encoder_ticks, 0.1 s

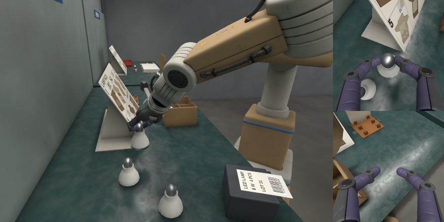R joints 47 19 -97 102 35 -80 151, 466 -91 175, 76 1 -64, 2 -100 0, 30, tips 0 -24 146, 0 23 147. L joints -41 64 12 106 -25 -6 146, 342 464 136, 64 -23 -74, -34 -94 0, 20, tips 0 17 146, 0 -19 146. Torso joints 647. Base. Camera -25 875 422, 50 -77 -39, -83 -55 2
2584,2269,948,3206,2444,1135,3768,30,0,-24,146,0,23,147,1577,2781,2189,3257,1768,1981,3710,20,0,17,146,0,-19,146,647,0,0,2048

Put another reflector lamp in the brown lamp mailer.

2592,2272,934,3213,2452,1130,3773,29,0,-23,146,0,23,147,1564,2779,2198,3264,1771,1979,3708,5,0,2,140,0,4,136,647,-37,-8,2021
